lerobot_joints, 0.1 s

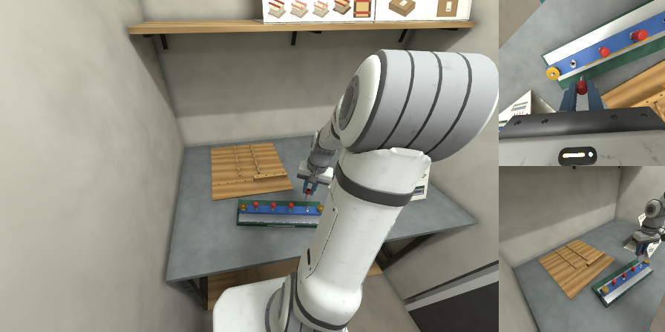R joints 26 9 126 0 45 5, 412 -168 155, 0 0 -100, 52 86 1, 17. Torso joints 434. Base. Camera 5 136 692, 73 -13 -67, -17 -98 0
{"j1.pos": 25.7, "j2.pos": 9.2, "j3.pos": 125.9, "j4.pos": 0.4, "j5.pos": 44.8, "j6.pos": 5.1, "grip.pos": 15, "t1.pos": 434.1, "forward.pos": 0.0, "left.pos": 0.0, "turn_left.pos": 0.0}

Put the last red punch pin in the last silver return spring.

{"j1.pos": 27.9, "j2.pos": 8.4, "j3.pos": 128.1, "j4.pos": -0.1, "j5.pos": 43.6, "j6.pos": 3.2, "grip.pos": 8, "t1.pos": 434.1, "forward.pos": -0.2, "left.pos": 0.0, "turn_left.pos": 0.0}
